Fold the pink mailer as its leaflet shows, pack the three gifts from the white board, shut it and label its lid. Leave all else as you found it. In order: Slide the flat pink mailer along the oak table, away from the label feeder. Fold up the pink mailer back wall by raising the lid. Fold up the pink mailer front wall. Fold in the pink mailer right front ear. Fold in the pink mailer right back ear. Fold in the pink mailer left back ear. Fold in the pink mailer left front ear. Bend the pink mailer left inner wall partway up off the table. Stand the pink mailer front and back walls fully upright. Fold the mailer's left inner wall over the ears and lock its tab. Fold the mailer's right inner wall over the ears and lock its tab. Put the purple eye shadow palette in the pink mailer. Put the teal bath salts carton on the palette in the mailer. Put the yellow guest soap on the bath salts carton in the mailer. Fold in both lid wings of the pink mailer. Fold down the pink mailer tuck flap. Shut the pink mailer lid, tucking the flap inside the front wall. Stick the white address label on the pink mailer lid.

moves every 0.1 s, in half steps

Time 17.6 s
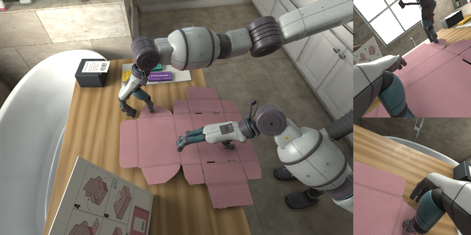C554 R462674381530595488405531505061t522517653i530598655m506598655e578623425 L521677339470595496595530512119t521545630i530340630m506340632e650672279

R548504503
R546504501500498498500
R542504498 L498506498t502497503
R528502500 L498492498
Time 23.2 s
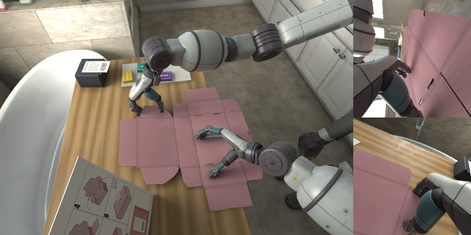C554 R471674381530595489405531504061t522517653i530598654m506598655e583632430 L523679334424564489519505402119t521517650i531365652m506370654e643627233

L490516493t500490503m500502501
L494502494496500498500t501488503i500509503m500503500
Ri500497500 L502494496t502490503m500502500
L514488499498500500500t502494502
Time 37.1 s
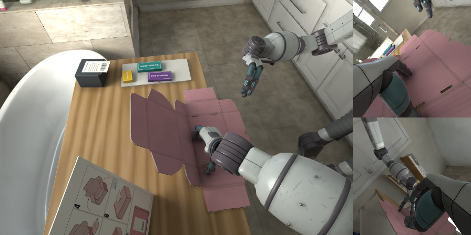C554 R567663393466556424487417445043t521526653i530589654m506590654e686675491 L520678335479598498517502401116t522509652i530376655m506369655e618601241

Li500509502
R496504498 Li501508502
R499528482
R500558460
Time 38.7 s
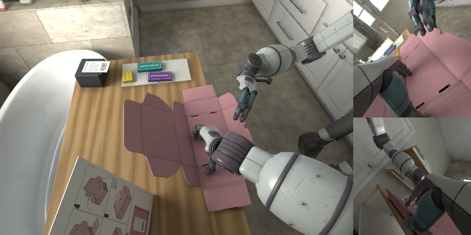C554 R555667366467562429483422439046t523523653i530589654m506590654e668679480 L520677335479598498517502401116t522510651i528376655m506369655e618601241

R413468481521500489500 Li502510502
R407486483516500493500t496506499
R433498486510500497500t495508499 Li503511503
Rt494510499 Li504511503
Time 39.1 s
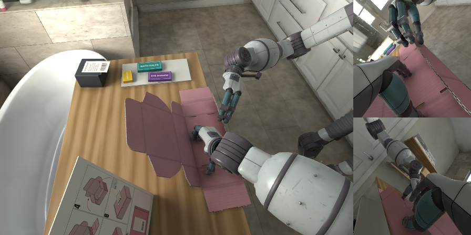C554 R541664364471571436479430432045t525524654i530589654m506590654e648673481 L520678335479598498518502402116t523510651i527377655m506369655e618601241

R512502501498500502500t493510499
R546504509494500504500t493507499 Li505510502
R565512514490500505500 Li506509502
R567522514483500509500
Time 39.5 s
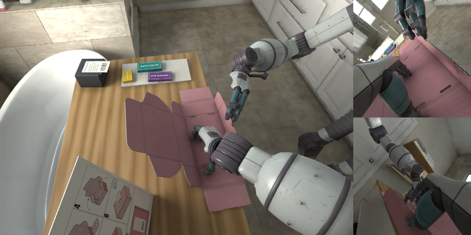C554 R550665366469567433481426435038t519531653i530589654m506590654e655674484 L520678335479598498518502402116t523510651i528377655m506369655e618601241

R545522511486500507500t498501499 Li506508502
Rt500498500 Li506508502
R500504500t502496500 Li507508502
Rt503496501
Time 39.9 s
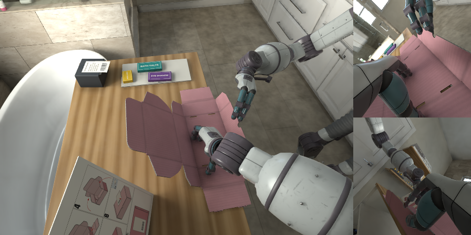C554 R555667366467563429483422439040t519529653i530589654m506590654e664677482 L520678335479598498519502402116t524509651i530377655m506369655e618601241

hold
hold
hold
R500500500
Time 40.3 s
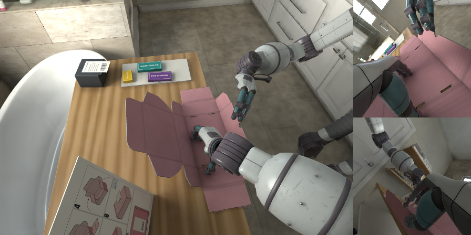C554 R555667366467563429483423439042t521527653i530589654m506590654e664677482 L520678335479598498519502402116t524509651i530377655m506369655e618601241

R500500500500498500500
hold
hold
Li504507502
hold
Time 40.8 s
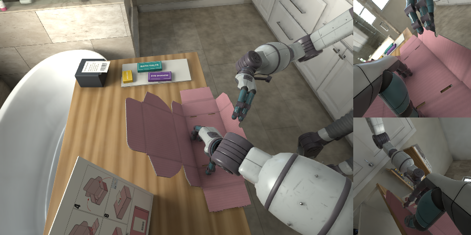C554 R555667366467563429484422439042t521527653i530589654m506590654e664677483 L520678335479598498519502402116t524509651i530377656m506369655e618601241

R493504512502500500500t500497500i500503500m500502500
R484510541506496500500t500494500i500506500m500506500 Li504507501
R474518571510494501500t500490500i500509500m500509500 Li504506501
R471520585510492499500t500490500i500509500m500510500 Li504505501
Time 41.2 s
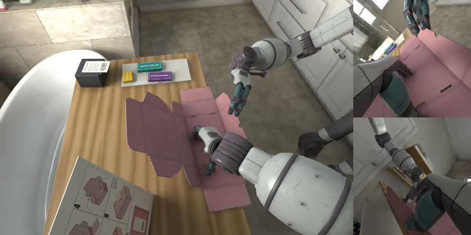C554 R552669376469566431486425435056t521520653i530596654m506596654e664675486 L520678335479598498519502402116t524509651i530376655m506369655e618601241

R473520587512492499500 Li504506501
R475516585512492501500 Li504507502
R468512572510492501500m500501500
R454504541506496498500
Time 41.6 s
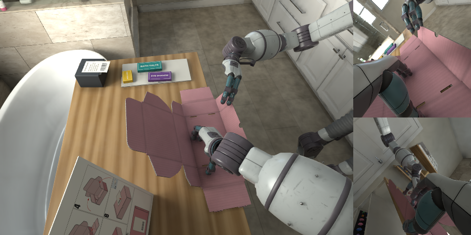C554 R547672392473570434490430430065t521515653i530600654m506601654e661670493 L520678335479598498519502402116t523509651i530376655m506369655e618601241

R439490509 Li504508502
R439478481
R446468467 Lt500499500
R457468454
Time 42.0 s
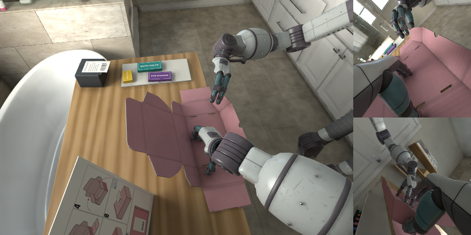C554 R536667388473571435489430429066t522514653i530601654m506601654e650668490 L520678335479598498519502402116t523509651i530377655m506369655e618601241

R469474444e451494477 Li503507501
R484484435
R498494434
R516508435 Lt500499500i503508502
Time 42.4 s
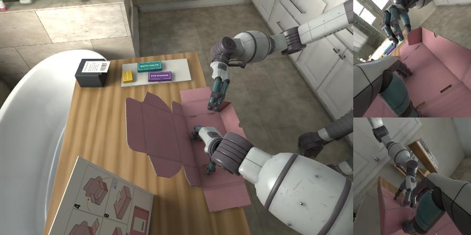C554 R534664376473571435489431429067t521514653i530601654m506601654e642668485 L520678335479598498519502402116t523509651i530376655m506369655e618601241

R533520446t500502499 Li503509502
R544530458 Li503510503
R544530472 Li503511503
R525520485
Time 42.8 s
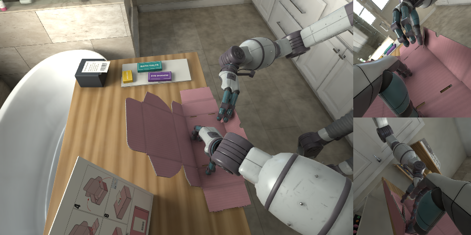C554 R542668368473571435489431429065t520516652i530601654m506601654e647672482 L520678335479598498519502402116t523510651i529377655m506369655e618601241

R498504500 Li504511502
R467484514t501500501
R450474529 Li504510502
R449474547t501499501
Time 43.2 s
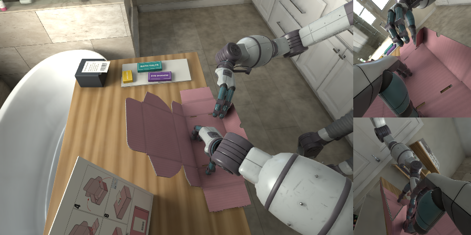C554 R536665372473571435489430429065t521516653i530601654m506601654e644670482 L520678335479598498519502402116t523510651i529377655m506369655e618601241

R453486555500494502500
R445502555502484506500
R431514548503474512500
R425522546503470514500
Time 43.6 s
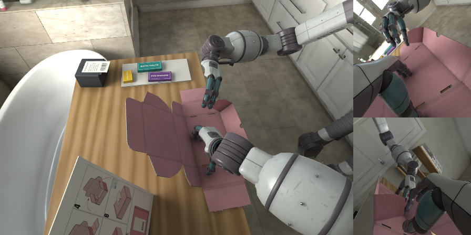C554 R525665383477570432503431428066t522515653i530601654m506601654e635667481 L520678335479598498519502402116t523510651i529377655m506369655e618601241

R427524546503470514500 Li504511502
R427524548505470514500
R425522544505470514500
R422522536507468514500 Li504512503
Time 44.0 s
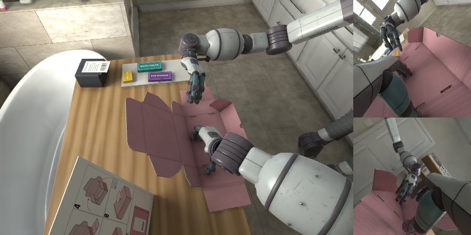C554 R511669392484569429525433430066t522515653i530601654m506601654e618659474 L520678335479598498519502402116t523510651i530377655m506369655e618601241

R421522520507470512500
R420518502507470512500
R429516480507472512500 Li504510502
R461512452507472514500 Li504509502
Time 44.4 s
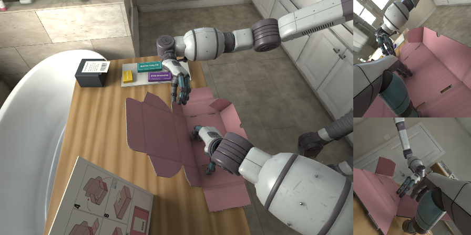C554 R497672392493569428545438436066t522515653i530601654m506601654e595643460 L520678335479598498519502402116t523510651i530378656m506369655e618601241

R497512438507474512500
R534510462506482508500e506510498 Li504508502
R554500497e543542546
R562482509 Li504508502
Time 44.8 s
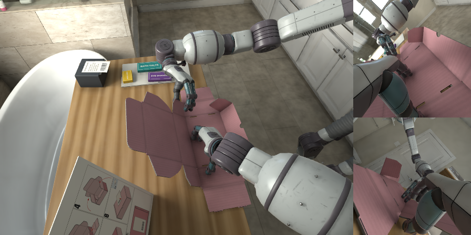C554 R505673386497571429555442440066t522515654i530601654m506601654e594642457 L520678335479598498519502402115t523509651i530377656m506369655e618601241

R556460493500502498500 Li504507501
R546454470500504494500
R538464462498506492500 Li504505501
R522480471498506494500t500501499 Li503507502
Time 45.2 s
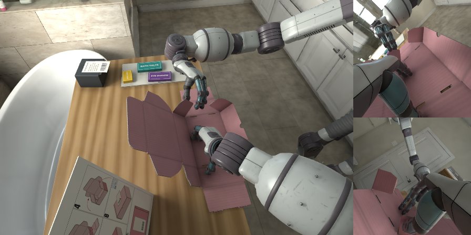C554 R514664381496571430551441438067t521514654i530601654m506601654e602650464 L520678335479598498519502402115t523509651i530376655m506369655e618601241

R507494488498502496500 Li503507502
R496500498498500498500t500502499
R496504500
hold
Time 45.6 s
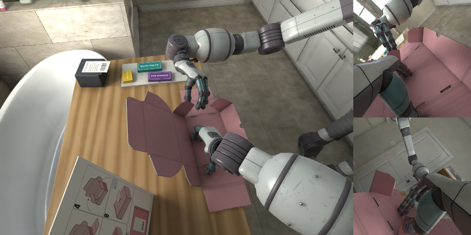C554 R515664380497571429550440438066t521514653i530601654m506601654e603651464 L520678335479598498519502402115t523509651i530377655m506369655e618601241

Rt500502500
R499498482498506494500
R503494454499514484500t500502501
R498500432499520478500
